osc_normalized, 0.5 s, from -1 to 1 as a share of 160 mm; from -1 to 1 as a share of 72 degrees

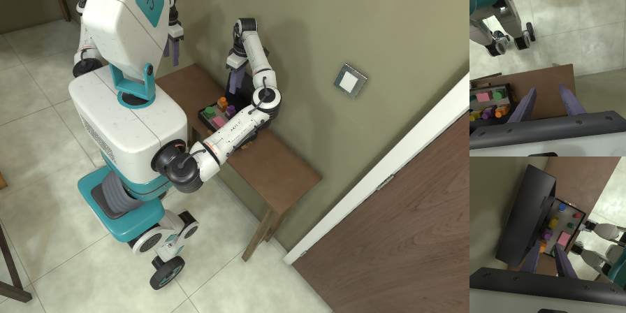R 504 6 205, 0 0 -100, -97 -22 0, 35. L 406 306 198, 0 0 -100, 7 100 0, 60. Base. Camera -204 -559 980, 48 33 -81, 71 -69 14

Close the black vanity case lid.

[0.030, -0.005, 0.235, 0.018, 0.008, 0.303, -0.02, 0.000, 0.000, 0.000, 0.000, 0.000, 0.000, 0.06, 0.000, 0.000, 0.000]
